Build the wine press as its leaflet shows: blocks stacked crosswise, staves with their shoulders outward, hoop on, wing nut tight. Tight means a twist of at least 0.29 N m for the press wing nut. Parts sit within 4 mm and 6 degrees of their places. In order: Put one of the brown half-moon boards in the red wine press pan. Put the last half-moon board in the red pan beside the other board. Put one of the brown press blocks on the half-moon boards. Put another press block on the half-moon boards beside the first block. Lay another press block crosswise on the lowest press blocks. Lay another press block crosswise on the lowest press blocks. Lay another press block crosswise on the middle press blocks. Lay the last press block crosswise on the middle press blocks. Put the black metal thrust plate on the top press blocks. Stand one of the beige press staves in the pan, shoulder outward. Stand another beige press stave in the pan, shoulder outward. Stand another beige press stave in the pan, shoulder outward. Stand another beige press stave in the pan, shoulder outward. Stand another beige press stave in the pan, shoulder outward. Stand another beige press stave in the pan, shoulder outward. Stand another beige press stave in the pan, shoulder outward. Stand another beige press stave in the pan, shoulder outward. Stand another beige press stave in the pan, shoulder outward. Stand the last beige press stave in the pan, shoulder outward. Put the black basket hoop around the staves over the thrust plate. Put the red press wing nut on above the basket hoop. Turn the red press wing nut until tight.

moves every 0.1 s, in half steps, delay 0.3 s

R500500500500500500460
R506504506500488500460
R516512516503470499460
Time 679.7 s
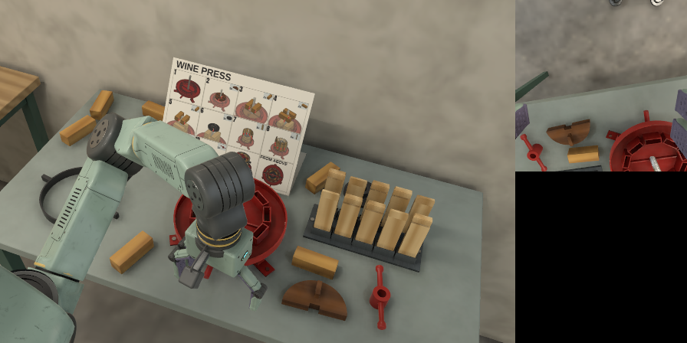C546 R497676354500600500412500548120e448659416

R533530532505444498460
R547552544507418499460
R555564553507402499460
R560568558507394499460e494496499
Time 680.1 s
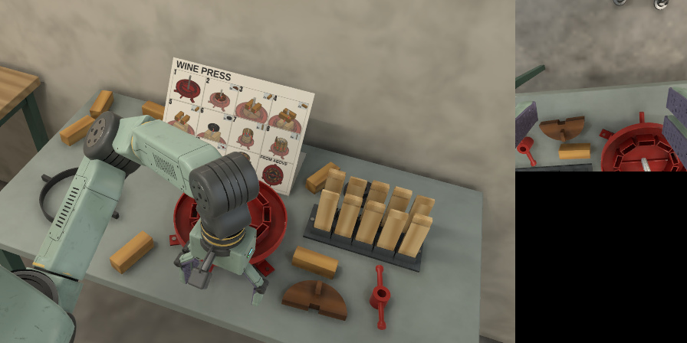C546 R499678356500600501406500535105e447658416

R561568556507390499460e515510501
R561568551506392501460e531528506
R563570552505392503468e531520501
R562568554505394503500e534524500
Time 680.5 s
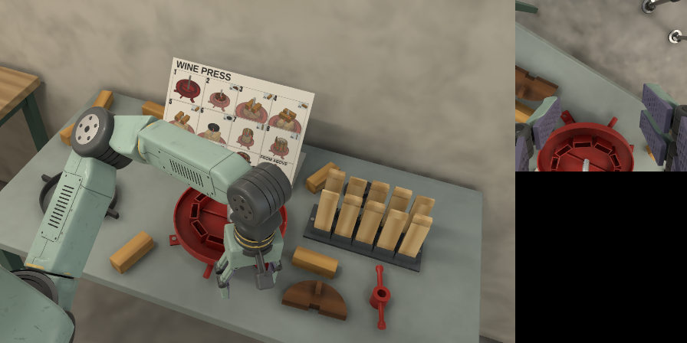C546 R510691367497600505405499467069e442655416

R562566554504394505500e538532502
R563570551504392505500e538534501
R563572551502390505500
R565572552502390505500
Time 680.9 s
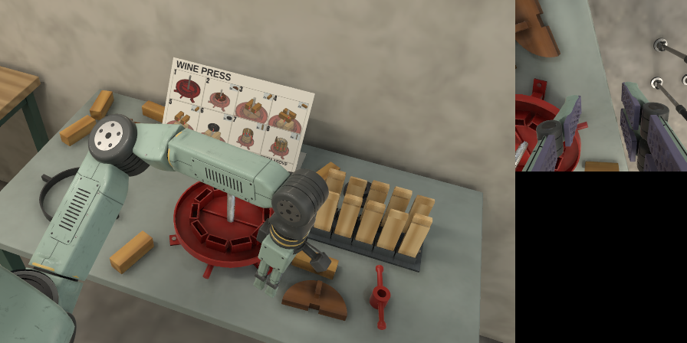C546 R523705378490599504455499411033e449659416

R566574554500390504500
R566574554498390504500
R564572553498392504500
R567572553496394503500
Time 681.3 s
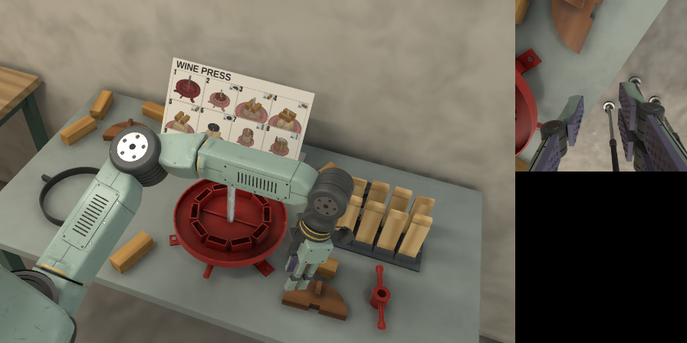C546 R536719389485599495530500405032e457665416

R558562543497410501500
R544546533497432501500
R528526520498458499500
R513514509
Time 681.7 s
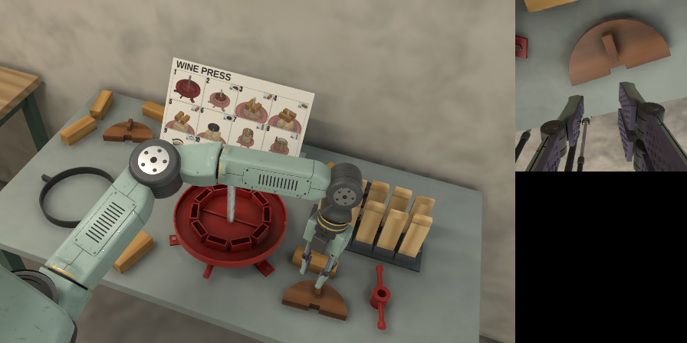C546 R549734400490598483587500451032e464673415

R504504502501496498500
hold
hold
hold
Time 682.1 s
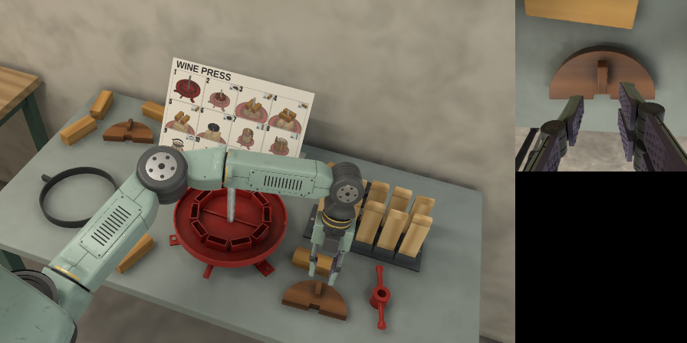C546 R553739404494598479597500475032e467677415

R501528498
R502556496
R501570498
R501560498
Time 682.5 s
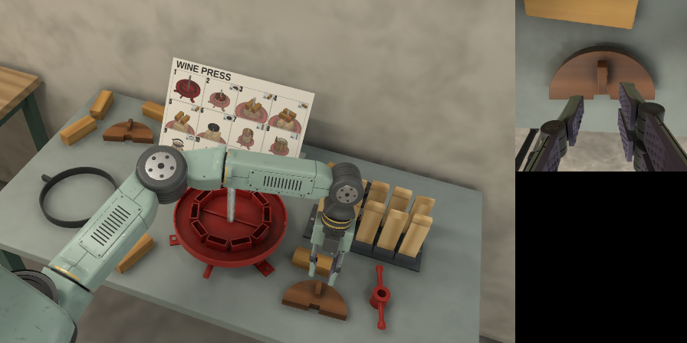C546 R553739404495598480597500474032e466677415

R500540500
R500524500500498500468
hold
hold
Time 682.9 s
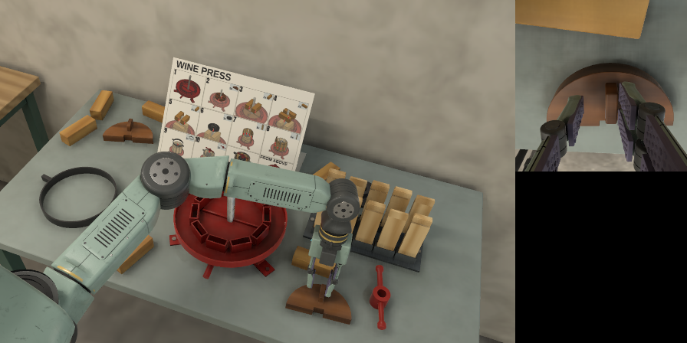C546 R554752403495598480597500474032e467682416

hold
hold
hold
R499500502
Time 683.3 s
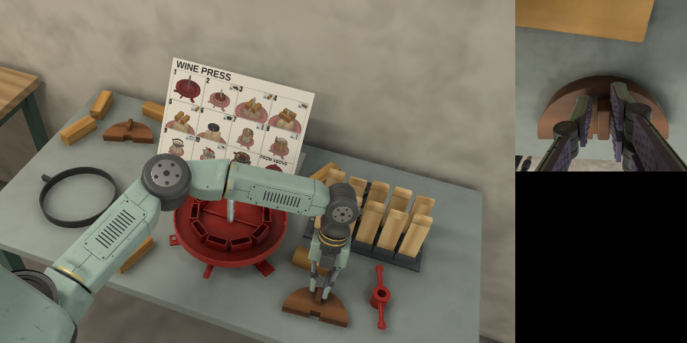C546 R554754403495598479597500475013e467684417

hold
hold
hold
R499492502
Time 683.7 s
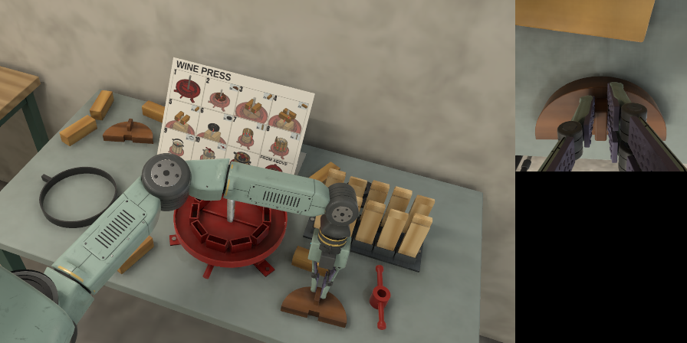C546 R554754403495598479597500475011e467684417

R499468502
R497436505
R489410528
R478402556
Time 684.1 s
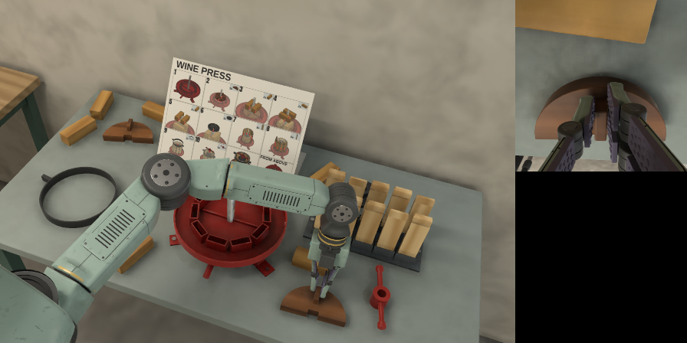C546 R554753404495598480597500475011e467684417

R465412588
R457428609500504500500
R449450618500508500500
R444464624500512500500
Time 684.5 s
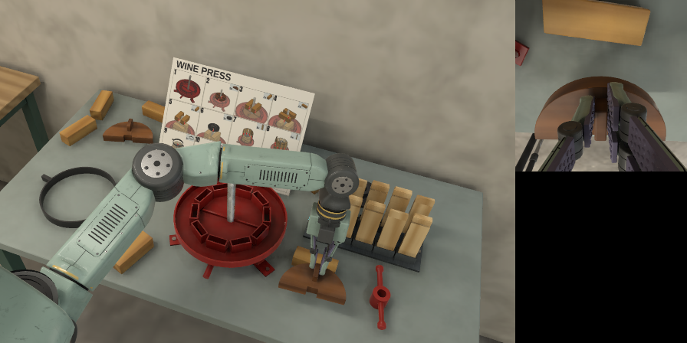C546 R550735411495598480597500475011e464677416

R436480625500514500500
R433490623502516501500
R422492617502518501500
R414494603500514500500
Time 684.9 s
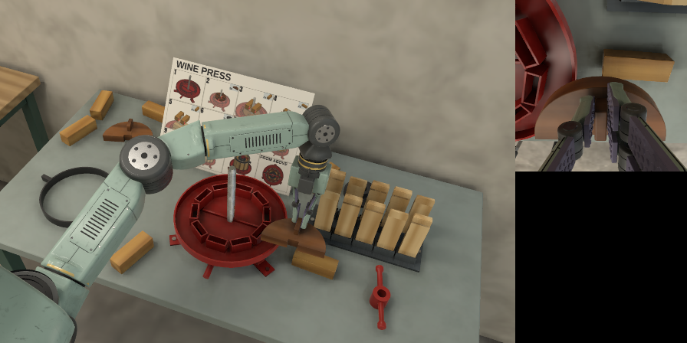C546 R539725436494598480595499469011e458674419

R400504578500504500500
R390512551501494503500
R403518515499488502500
R425516495500486500500
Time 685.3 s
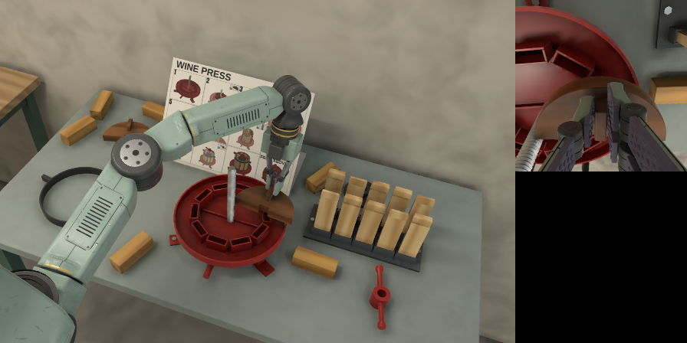C546 R523724459492598481591499460011e453676422

R456512485497490501500
R483504493
hold
hold
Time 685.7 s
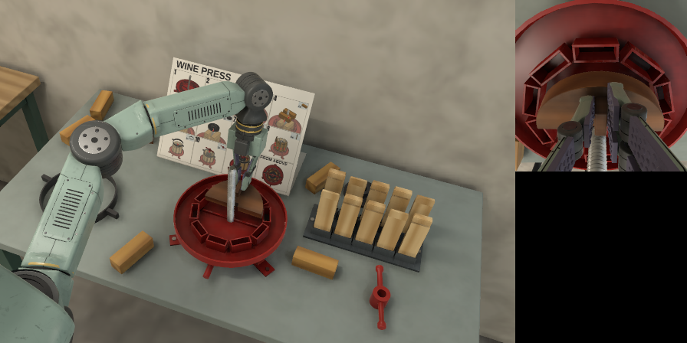C546 R504728462494598482594500467011e432674427

R503490495492500511500
R505486496488498518500
R505506491490500515500
R500532487494500506500
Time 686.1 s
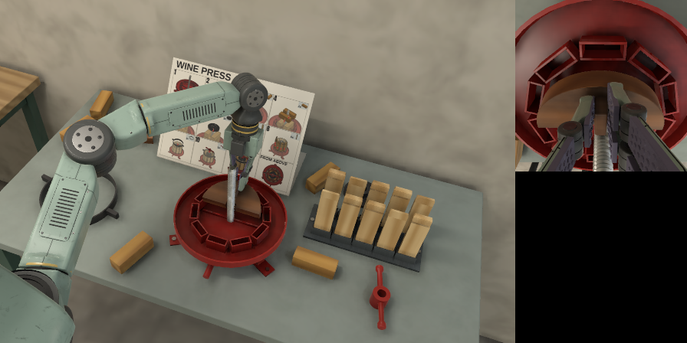C546 R503728462494598481595500468011e429673428

R499550486
R500554487
R500538487
hold
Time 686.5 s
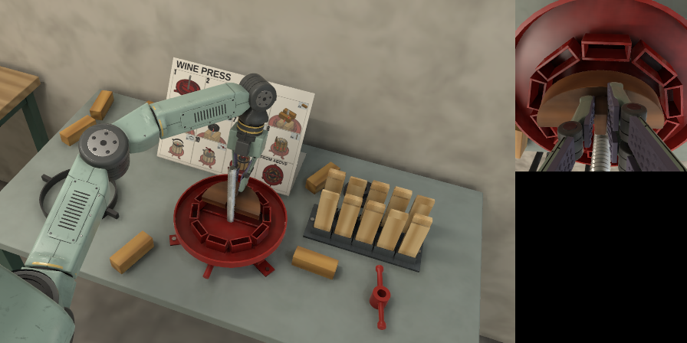C546 R504730462488597478595505470011e436675427

hold
R501508485495502504515
hold
hold
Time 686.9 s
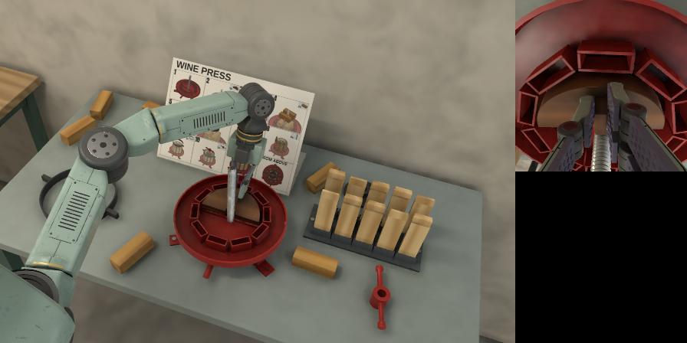C546 R504735463488597477595505470011e435678428

hold
R499500497497500501500
hold
R502496501
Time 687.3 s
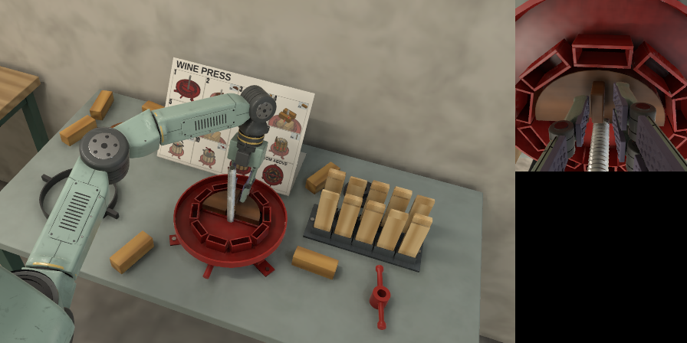C546 R504736461486596476595506469026e435678428

R502480501
R500464500
R496458500
R487462502501498498500
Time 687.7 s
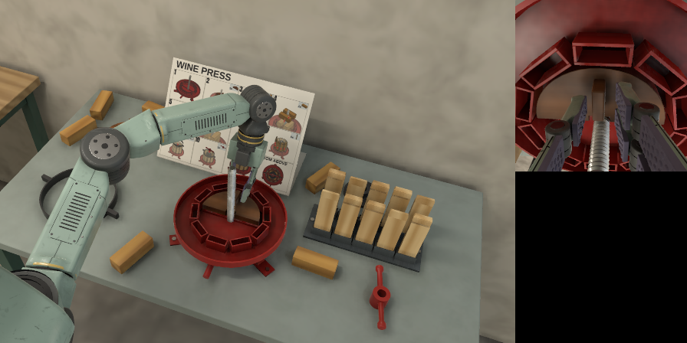C546 R504736461486596475595506469026e436679428

R461478508502494496500
R433492509503488495506
R419504494506480494500e386472499
R420510475507476492500
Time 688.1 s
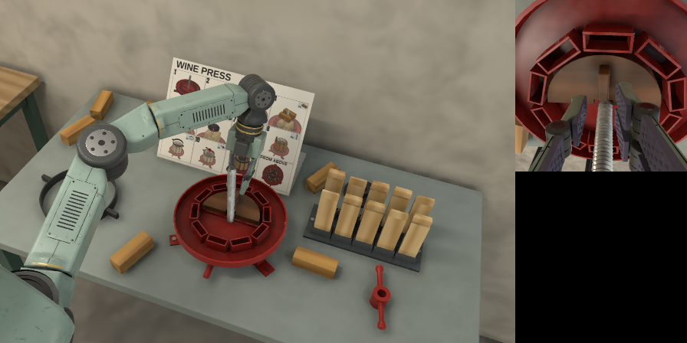C546 R502728461487596475595505470026e435675427

R436510463504478493500
R454508463503484495500e419498490
R475506475e453504495
hold
